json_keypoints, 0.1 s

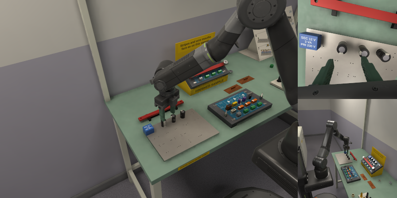R 477 330 74, 0 0 -100, 27 -96 0, 56. Base. Camera -99 684 693, 72 -33 -61, -48 -88 -8
{"arm": {"points": [477.5, 330.5, 194.0, 466.7, 366.7, 73.9, 487.4, 293.2, 74.1]}, "base": [0.0, 0.0, 0.000]}

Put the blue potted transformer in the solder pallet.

{"arm": {"points": [485.1, 374.8, 190.5, 480.5, 412.1, 70.4, 489.8, 336.3, 70.7]}, "base": [0.0, 0.1, 0.000]}
